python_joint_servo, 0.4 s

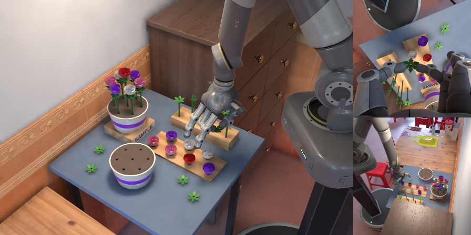R joints 32 29 -15 142 46 16 -121, 299 -228 945, 6 2 -100, 92 40 6, 20, tips 0 -26 158, 30 95 176, 0 18 160, -30 95 176. Torso joints 891. Base. Camera 574 713 1827, -11 -75 -65, -99 15 0
arm.servo_j([0.554, 0.498, -0.264, 2.480, 0.799, 0.271, -2.115])
arm.gripper.move(0.020)
arm.move_thumb(0.000, -0.026, 0.158)
arm.move_index(0.030, 0.095, 0.176)
arm.move_middle(0.000, 0.018, 0.160)
arm.move_ring(-0.030, 0.095, 0.176)
torso.move(0.891)
base.move(0.000, 0.000, 0.000)

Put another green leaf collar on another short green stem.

arm.servo_j([0.636, 0.462, -0.443, 2.422, 0.614, 0.429, -2.230])
arm.gripper.move(0.006)
arm.move_thumb(0.000, -0.020, 0.156)
arm.move_middle(0.000, 0.009, 0.157)
